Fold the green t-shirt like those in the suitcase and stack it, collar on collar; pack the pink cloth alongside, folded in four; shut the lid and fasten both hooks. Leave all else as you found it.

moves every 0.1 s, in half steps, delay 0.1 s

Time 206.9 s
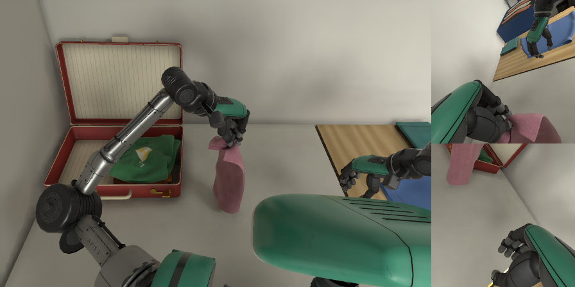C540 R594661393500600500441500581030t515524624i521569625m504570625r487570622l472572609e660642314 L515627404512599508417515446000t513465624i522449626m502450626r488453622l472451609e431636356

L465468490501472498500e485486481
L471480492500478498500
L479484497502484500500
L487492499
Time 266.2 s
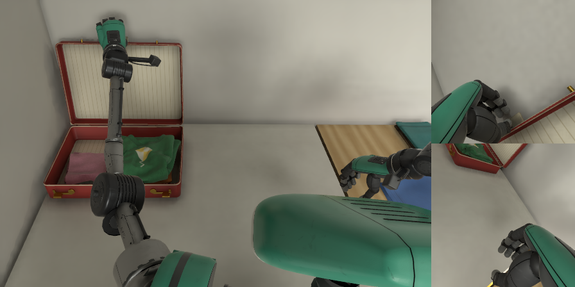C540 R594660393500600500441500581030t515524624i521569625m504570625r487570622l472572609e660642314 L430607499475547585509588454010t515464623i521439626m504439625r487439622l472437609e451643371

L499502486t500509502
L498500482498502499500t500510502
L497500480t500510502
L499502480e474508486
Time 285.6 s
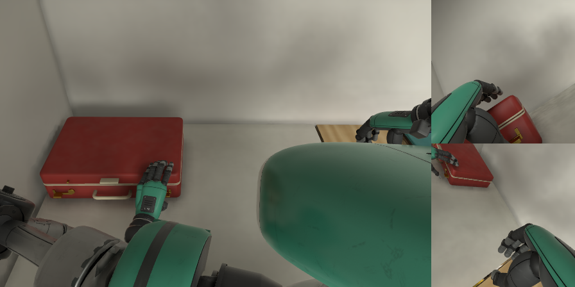C540 R594628393500600500441500581030t515524624i521569625m504570625r487570622l472572609e648620312 L472677409515550585491587451096t515512623i521394624m504394625r487393622l473397603e418609328

L497502521e503504505
L499500523e503506503
L498500519
L499500513
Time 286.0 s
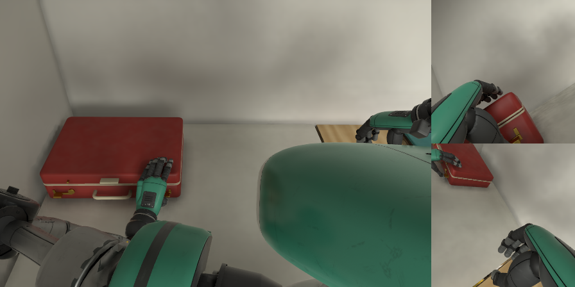C540 R594628393500600500441500581030t515524624i521569625m504570625r487570622l472572609e648620312 L472678414515550585491587451096t515512623i521394624m504394625r487393622l473397603e419610330

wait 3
Lt500497501
L500498502
Lt499496501
L500496502
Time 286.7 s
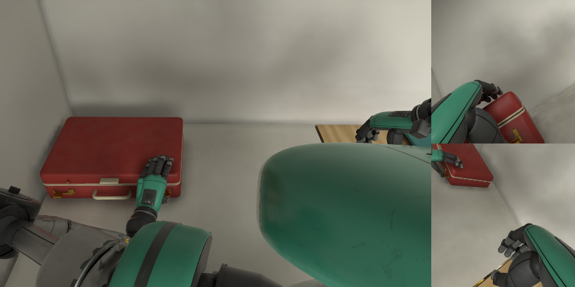C540 R594628393500600500441500581030t515524624i521569625m504570625r487570622l472572609e648620312 L472678416515550585491586450096t516514622i521394624m504394625r487393622l473397603e420611330

L503494503t499495501
L505490503e496504491
L507488502
L506486501
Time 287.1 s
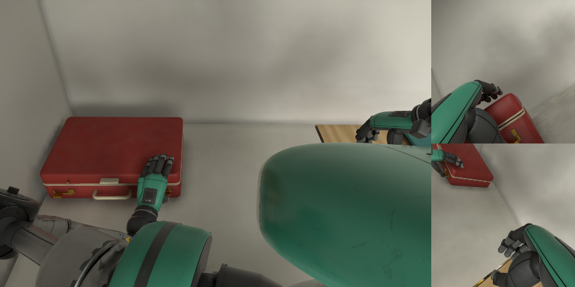C540 R594628393500600500441500581030t515524624i521569625m504570625r487570622l472572609e648620312 L472677416515550585491586450096t515513622i521394624m504394625r487393622l472397603e419611329

L504482501t500496501
R500500500 L502482501
L502482500
L502482500
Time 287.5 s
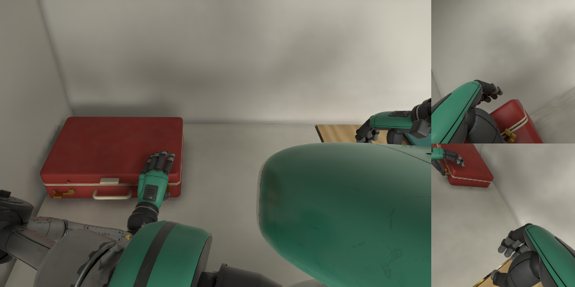C540 R594628393500600500441500581030t515524624i521569625m504570625r487570622l472572609e648620312 L473674416515550585491586450096t515511623i521394624m504394625r487393622l472397603e418610327

L500482500
L498484500
L498484500
L494484501
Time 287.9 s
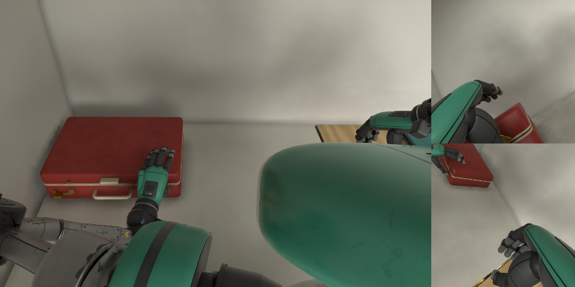C540 R594628393500600500441500581030t515524624i521569625m504570625r487570622l472572609e648620312 L473670416515550585491586451096t515510623i521394624m504394625r487393622l472397603e417609325

L494484499t501498500
L494484499
L492486500
L494490499
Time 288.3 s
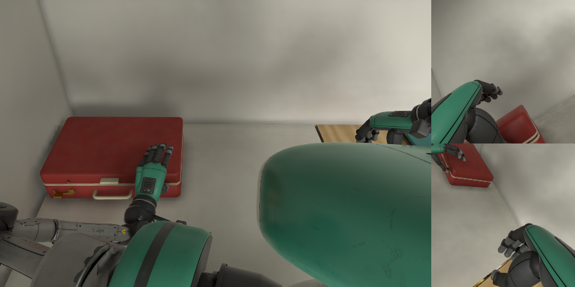C540 R594628393500600500441500581030t515524624i521569625m504570625r487570622l472572609e648620312 L472667416515550585491587451096t516509623i521394624m504394625r487393622l472397603e415607322

L496494499t499499500
hold
hold
hold
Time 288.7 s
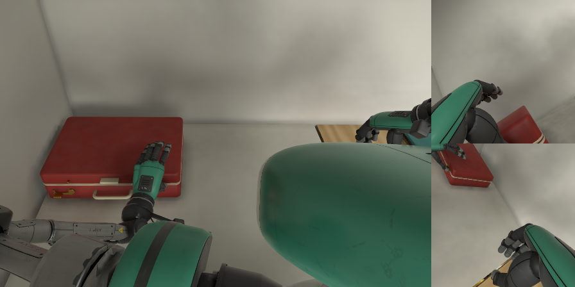C540 R594628393500600500441500581030t515524624i521569625m504570625r487570622l472572609e648620312 L471666416515550585491587451096t516508623i521394624m504394625r487393622l472397603e415607320

hold
hold
Lt498500500
hold
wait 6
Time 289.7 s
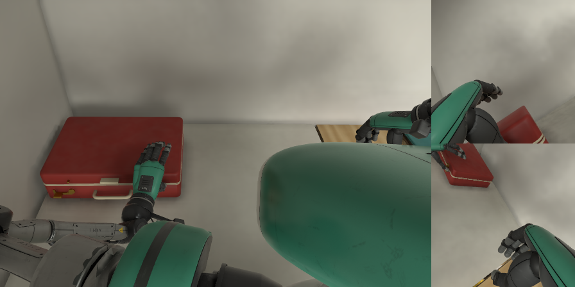C540 R594628393500600500441500581030t515524624i521569625m504570625r487570622l472572609e648620312 L471666416515550585491587451096t515508623i521394624m504394625r487393622l472397603e415607320

hold
hold
hold
hold
hold
hold
hold
Lt500499500
hold
hold
hold
Lt499500500
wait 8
L498498500
L496496499
L494494499
L494492499
L494494499
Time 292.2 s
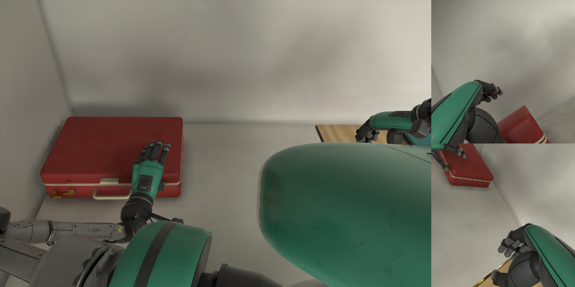C540 R594628393500600500441500581030t515524624i521569625m504570625r487570622l472572609e648620312 L470665416515550585491587451096t516508623i521394624m504394625r487393622l472397603e414607320

L491494498
L491496498
L492496500
L494498499
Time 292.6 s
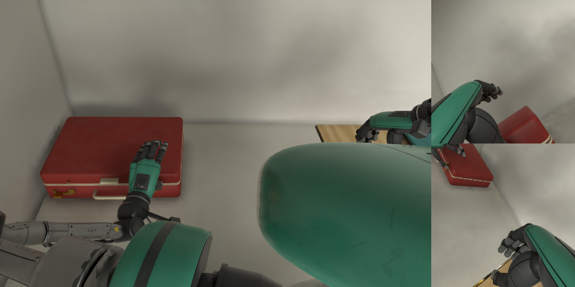C540 R594628393500600500441500581030t515524624i521569625m504570625r487570622l472572609e648620312 L468664416515550585491586451096t516508623i521394624m504394625r487393622l472397603e414606318

L494498499
hold
Lt499500500
hold
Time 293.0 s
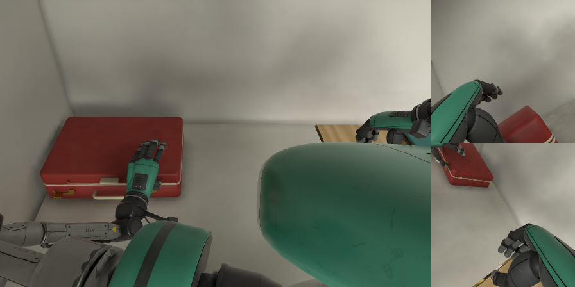C540 R594628393500600500441500581030t515524624i521569625m504570625r487570622l472572609e648620312 L467664416515550585492587451096t517508623i521394624m504394625r487393622l472397603e413606317

hold
hold
Lt498500500
hold
hold
Lt497500500
hold
hold
hold
hold
hold
Lt497499500
hold
hold
hold
Lt496500500
hold
hold
hold
Lt497498500
hold
Lt497499500
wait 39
L496498501
hold
L494498499
hold
hold
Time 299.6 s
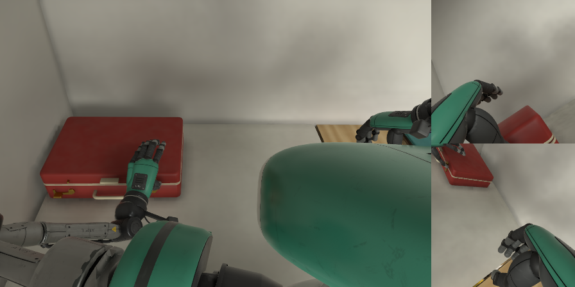C540 R594628393500600500441500581030t515524624i521569625m504570625r487570622l472572609e648620312 L467664416515550585492587451096t516509623i521394624m504394625r487393622l472397603e413606317

hold
L501498496
L505496488t495499500
L505494476
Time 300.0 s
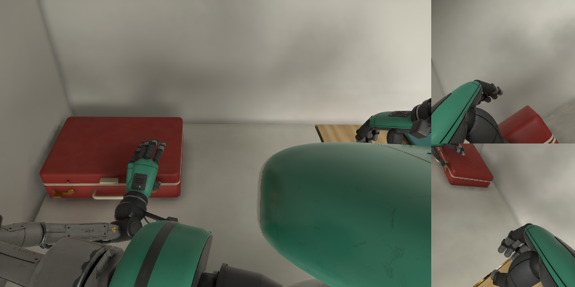C540 R594628393500600500441500581030t515524624i521569625m504570625r487570622l472572609e648620312 L467664415515550585492587451096t515508623i521394624m504394625r487393622l472397603e413606317

L502494465
L497496464t499500499
L493498469t501502500
L485500481t503504500
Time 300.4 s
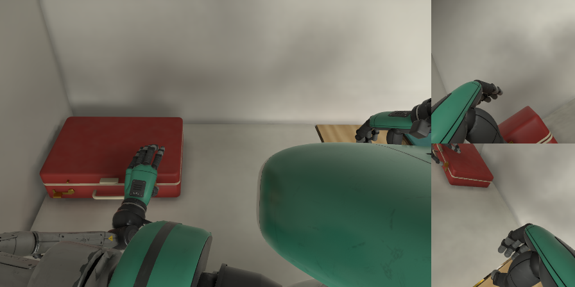C540 R594628393500600500441500581030t515524624i521569625m504570625r487570622l472572609e648620312 L467662408515550585491587451096t512507623i521394624m504394625r487393622l472397603e412605312

L481500490500498500500t503504500
L474500494500496502500
L470500493500494502500
L461500491501492504500t500501500
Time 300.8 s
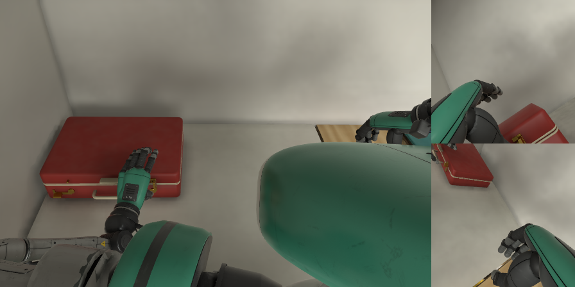C540 R594628393500600500441500581030t515524624i521569625m504570625r487570622l472572609e648620312 L463663406513550586492587451096t515512623i521394624m504394625r487393622l472397603e411604308

L459502491501492504500
L457502492501490504500
L457502494501490504500
L464502494501492504500
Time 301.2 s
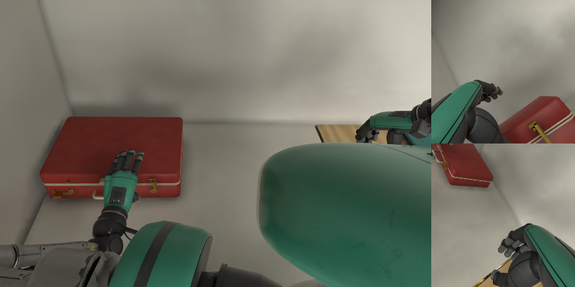C540 R594628393500600500441500581030t515524624i521569625m504570625r487570622l472572609e648620312 L453663404505550587493587451096t515513623i521394624m504394625r487393622l472397603e410602304

L472502496500494502500
L485500497
L496500499
hold
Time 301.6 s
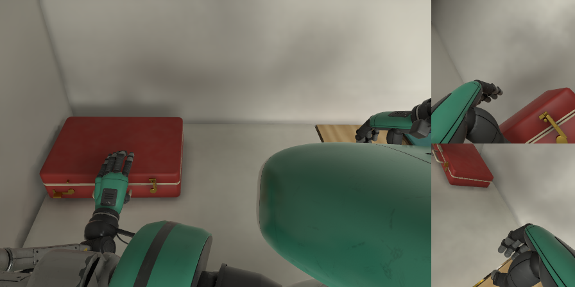C540 R594628393500600500441500581030t515524624i521569625m504570625r487570622l472572609e648620312 L448663403502550587493587451096t515512623i521394624m504394625r487393622l472397603e410601302

hold
L491500498500498502500
L481500498500496502500
L467500498500496502500
L456498498499494502500
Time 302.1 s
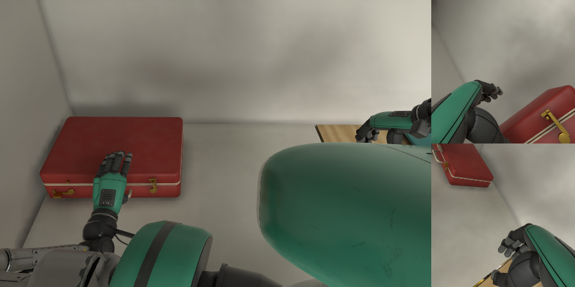C540 R594628393500600500441500581030t515524624i521569625m504570625r487570622l472572609e648620312 L446664403500550587493587451096t515512623i521394624m504394625r487393622l472397603e410601302

L448498496499492504500
L443500495501492504500
L440502498501492504500
L440502500501490504500
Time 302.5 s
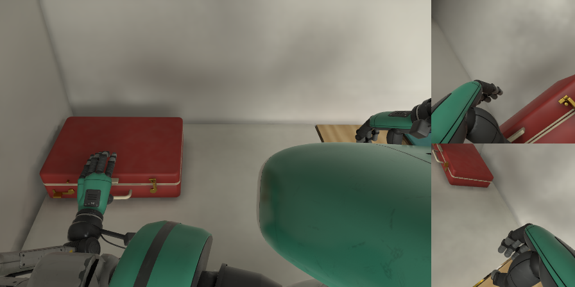C540 R594628393500600500441500581030t515524624i521569625m504570625r487570622l472572609e648620312 L436664403495550587493586450096t515512623i521394624m504394625r487393622l472397603e410599298

L440502498501490506500
L442502498501492504500
L442502500501492504500
L443506501501492504500
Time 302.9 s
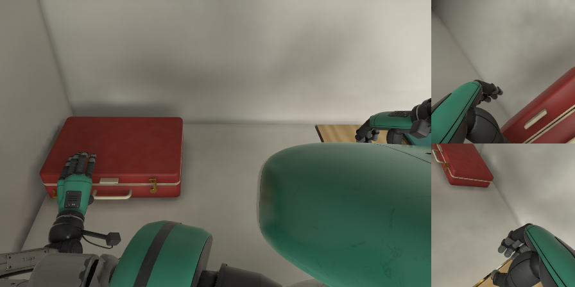C540 R594628393500600500441500581030t515524624i521569625m504570625r487570622l472572609e648620312 L422664402488549586494586450096t515512623i521394624m504394625r487393622l472397603e410599297

L443512503501492504500
L445518503501492504500
L445524503499492504500
L446528505499492504500
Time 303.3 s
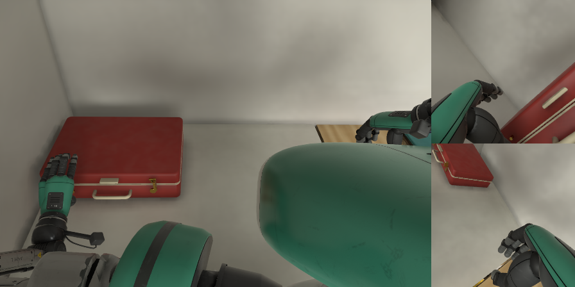C540 R594628393500600500441500581030t515524624i521569625m504570625r487570622l472572609e648620312 L410667403482548586494587451096t515512623i521394624m504394625r487393622l472397603e410599298

L452528505501492504500
L460524505500492502500
L468520504500494502500
L478512501
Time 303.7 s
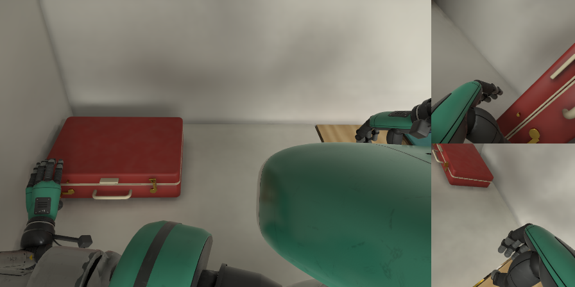C540 R594628393500600500441500581030t515524624i521569625m504570625r487570622l472572609e648620312 L399673404476547585495587450096t515512623i521394624m504394625r487393622l472397603e410602304

L490506500
L498502500
hold
hold
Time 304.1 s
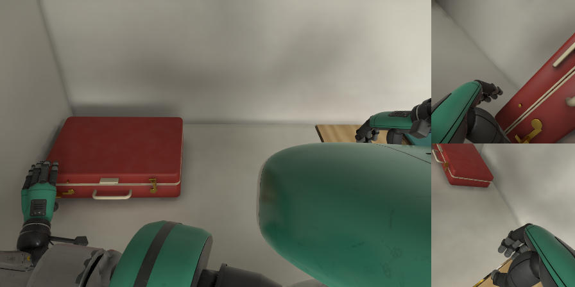C540 R594628393500600500441500581030t515524624i521569625m504570625r487570622l472572609e648620312 L396674404475547585495587450096t515512623i521394624m504394625r487393622l472397603e411603307

L499504504
L498508509
L499512513
L500512516
L500510518
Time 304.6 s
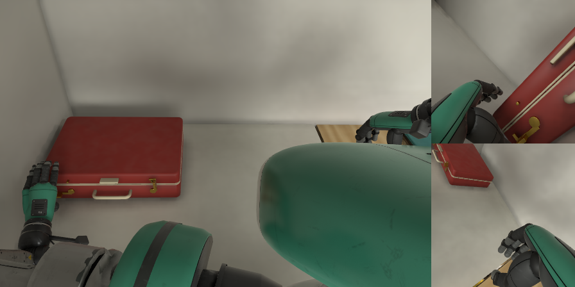C540 R594628393500600500441500581030t515524624i521569625m504570625r487570622l472572609e648620312 L396676406475547585495587450096t515512623i521394624m504394625r487393622l472397603e411604309

L498506519
L498504519
L499502521
L498500519
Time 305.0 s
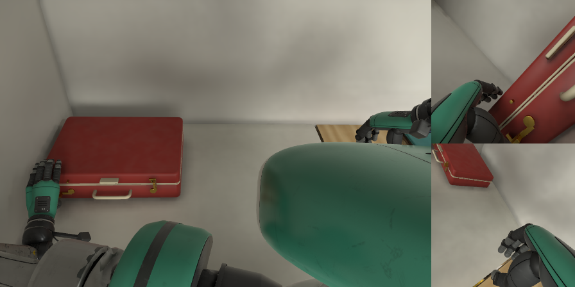C540 R594628393500600500441500581030t515524624i521569625m504570625r487570622l472572609e648620312 L396678410475547585495587450096t515512623i521394624m504394625r487393622l472397603e412606313

L499500515
hold
Lt500498501
L499498502
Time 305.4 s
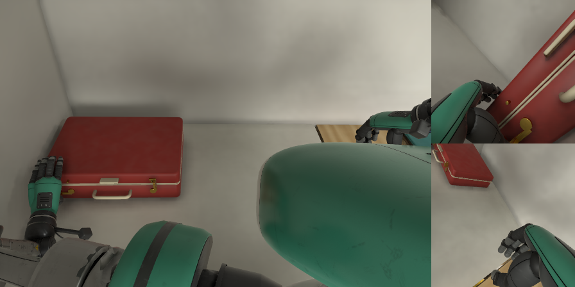C540 R594628392500600500441500581030t515524624i521569625m504570625r487570622l472572609e648620312 L396678413475547585495587450096t515514622i521394624m504394625r487393622l472397603e413607315

Lt501497501
Lt501496502
Lt501495502
L498496500t501495502
L496492501t501495502
L494488501
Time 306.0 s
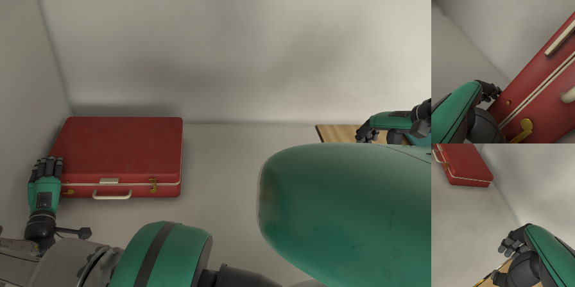C540 R594628393500600500441500581030t515524624i521569625m504570625r487570622l472572609e648620312 L395678413475547584495586450096t515513623i521394624m504394625r487393622l472397603e413607315

L496486501
L496484501
L496482501t500496501
L498482500
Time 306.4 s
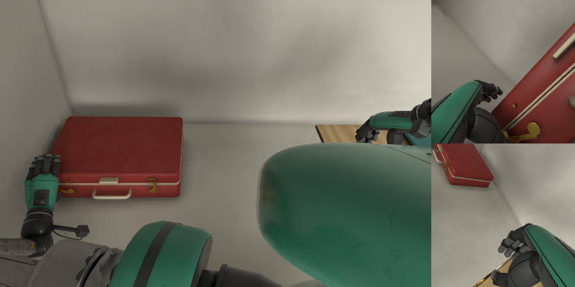C540 R594628393500600500441500581030t515524624i521569625m504570625r487570622l472572609e648620312 L394675413475547584495586450096t516512623i521394624m504394625r487393622l472397603e412606313

L499482502t499496501
L499482502
L500482502
L502482501t499497501
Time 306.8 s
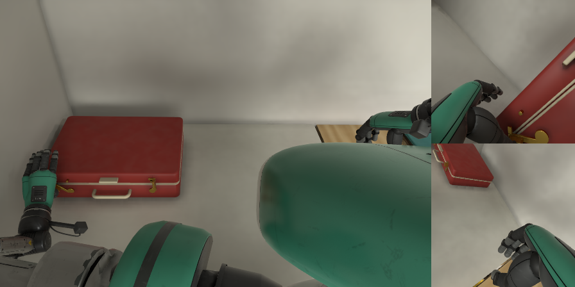C540 R594628393500600500441500581030t515524624i521569625m504570625r487570622l472572609e648620312 L394672413475547584495586450096t516512623i521394624m504394625r487393622l472397603e411604310

L504482501
L506482501500500500500
L506482501t499498500
L508484500t499499500
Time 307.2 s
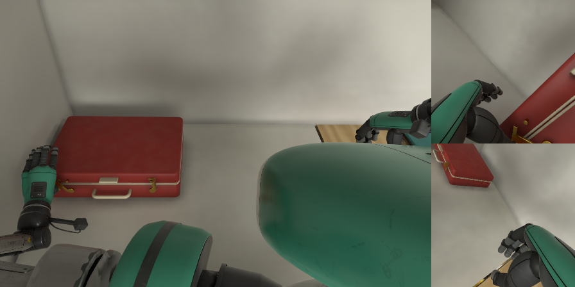C540 R594628393500600500441500581030t515524624i521569625m504570625r487570622l472572609e648620312 L395668413474547584495586450096t515511623i521394624m504394625r487393622l472397603e411603307

L511486502t500500499
L511486502t500501499
L511488502t500503499
L511490502t501502499
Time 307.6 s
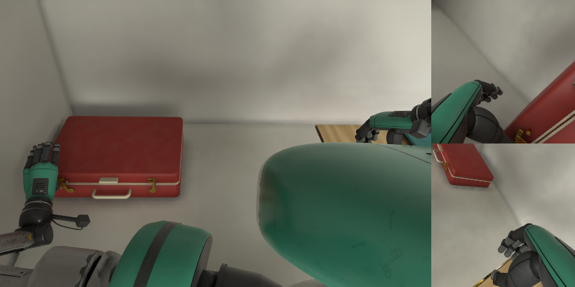C540 R594628393500600500441500581030t515524624i521569625m504570625r487570622l472572609e648620312 L397665413474547584495586450096t514514621i521394624m504394625r487393622l472397603e410601305

L510492500
L510494500
L508496500
L504496501
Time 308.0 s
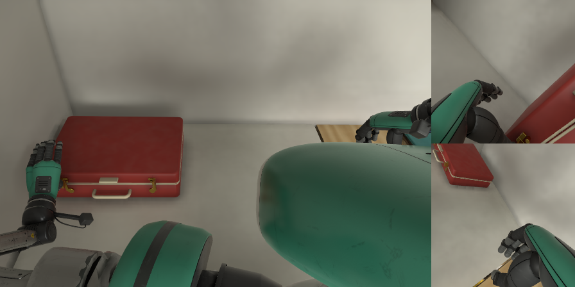C540 R594628393500600500441500581030t515524624i521569625m504570625r487570622l472572609e648620312 L399664413474547584495586450096t514517620i521394624m504394625r487393622l472397603e410601304

hold
L502498500t502499501
hold
hold
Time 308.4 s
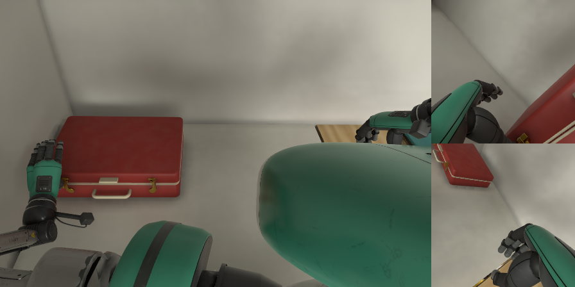C540 R594628393500600500441500581030t515524624i521569625m504570625r487570622l472572609e648620312 L400663413474547584495586450096t514517620i521394624m504394625r487393622l472397603e410601303

hold
Rt500495500i500505500m500505500r500505500l500505500 L499500496
Rt500490500i500511500m500510500r500511500l500509500 L498498490
Rt500485500i500515500m500515500r500513500l500514500 L498498484
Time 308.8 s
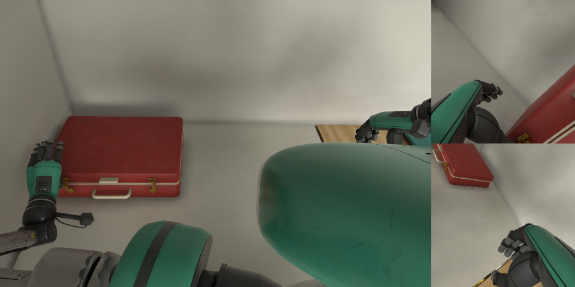C540 R594628393500600500441500581035t515522624i521572625m504572625r487572622l472575609e648620312 L399663412475547584495587450096t515516620i521394624m504394625r487393622l472397603e410601303

Rt500483500i500517500m500517500r500515500l501514500 L499496480t500498502
Rt500482500i500517500m500517500r500517500l501514498 L500496473t499497502
Rt500481500i500518500m500518500r500516499l500512496 L503494470t499497502
Rt500483499m500516500r500518499l499513494 L505492470
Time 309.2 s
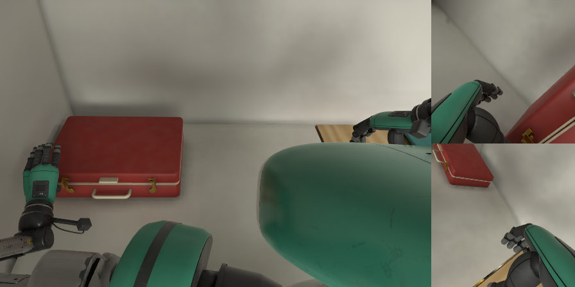C540 R594628393500600500441500581077t515501625i521593625m504593625r487592622l473593608e648620312 L400663408474547584495586450096t515513623i521394624m504394625r487393622l472397603e410599300

Rl499510495 L506492472
Ri500504499r500506500 L506490474
Rr500502500 L508490475498502500500
L511488477496502499500
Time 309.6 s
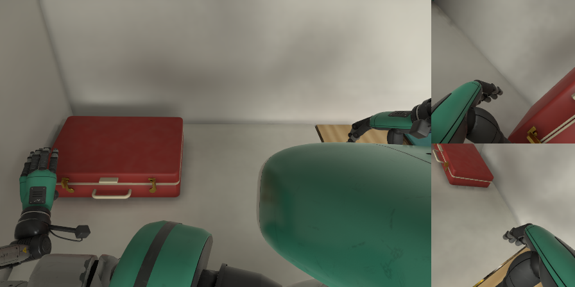C540 R594628393500600500441500581096t515488623i521604625m504606625r487607621l472604603e648620312 L401661402474547584495586450096t515512623i521394624m504394625r487393622l472397603e410597295

L513486478495504497500
L518484481495506497500
L519482483493506496500
L521482485491508496500
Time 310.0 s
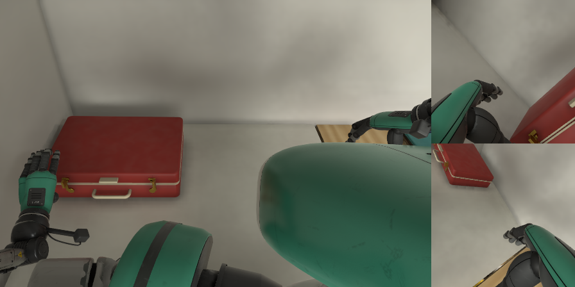C540 R594628393500600500441500581096t515488623i521605624m504606625r487607621l472604602e648620312 L404658397478551583495585447096t515512623i521394624m504394625r487393622l472397603e410593289

L523480486491510496500
L524480488491508496500
L520482491491508496500
L517486494491506496500
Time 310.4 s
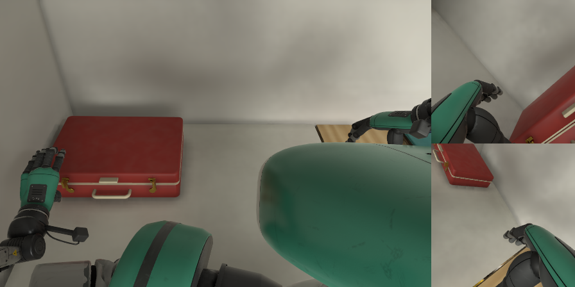C540 R594628393500600500441500581096t515488623i521605624m504606625r487607621l472604602e648620312 L409654394484557580494581441096t515512623i521394624m504394625r487393622l472397603e412588283

L512490497493504498500
hold
L502500500500502500500
L500500500
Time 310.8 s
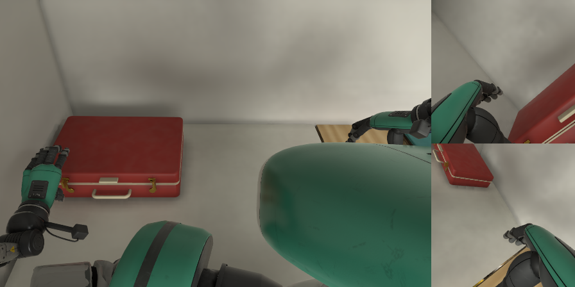C540 R594628393500600500441500581096t515488623i521605624m504606625r487607621l472604602e648620312 L411653394487561578494578438096t515512623i521394624m504394625r487393622l472397603e413586280

hold
hold
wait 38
L501490498
L505478497498500499500
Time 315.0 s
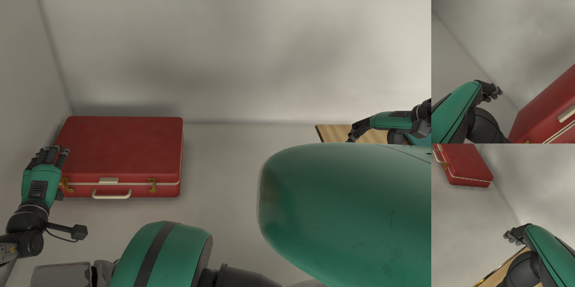C540 R594628393500600500441500581096t515488623i521605624m504606625r487607621l472604602e648620312 L411653394487560579493579439096t515512623i521394624m504394625r487393622l472397603e413586280

L507466494496502499500e509488471
L509458494496502499500
L511454493496502499500
L509454494496502499500
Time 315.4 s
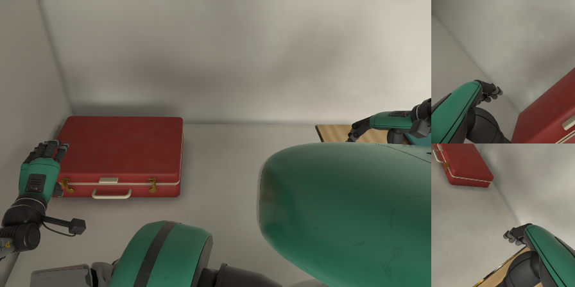C540 R594628393500600500441500581096t515488623i521605624m504606625r487607621l472604602e648620312 L413646393488562577494577437096t515512623i521394624m504394625r487393622l472397603e414583275

L509454494496502499500
L509456494496502499500
L509464494498502499500
L505472495498502499500
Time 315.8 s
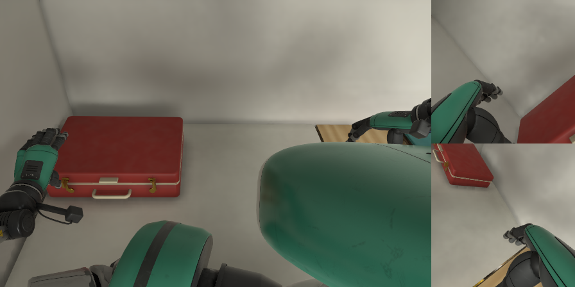C540 R594628393500600500441500581096t515488623i521605624m504606625r487607621l472604602e648620312 L415637392489565575493575434096t515512623i521394624m504394625r487393622l472397603e418578269

L501484498
hold
hold
hold
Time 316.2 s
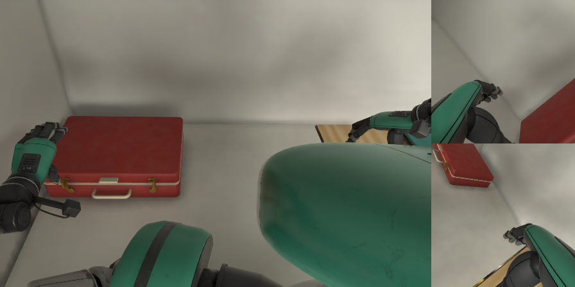C540 R594628393500600500441500581096t515488623i521605624m504606625r487607621l472604602e648620312 L415633391490566574493574433096t515512623i521394624m504394625r487393622l472397603e419577267

hold
hold
hold
hold
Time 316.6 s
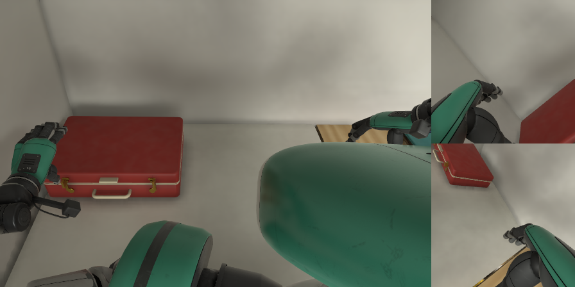C540 R594628393500600500441500581096t515488623i521605624m504606625r487607621l472604602e648620312 L415633391490566574493574433096t515512623i521394624m504394625r487393622l472397603e419577267

hold
hold
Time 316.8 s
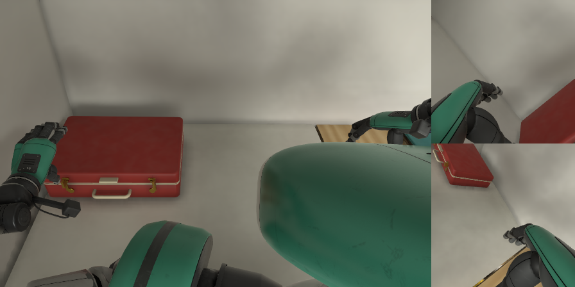C540 R594628393500600500441500581096t515488623i521605624m504606625r487607621l472604602e648620312 L415633391490566574493574433096t515512623i521394624m504394625r487393622l472397603e419577267

hold
hold
hold
hold
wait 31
done
